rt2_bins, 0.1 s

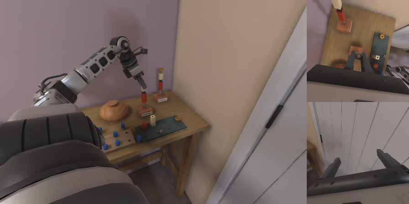R 338 -377 381, 92 35 -18, 39 -81 43, 110. L 389 588 173, 41 -8 -91, -20 -98 0, 18. Base. Head 55 33. Camera 91 73 465, 48 69 -55, 82 -57 0

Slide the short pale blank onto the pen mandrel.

0 128 128 128 128 128 128 0 128 128 128 128 128 128 185 128 128 128 128 128
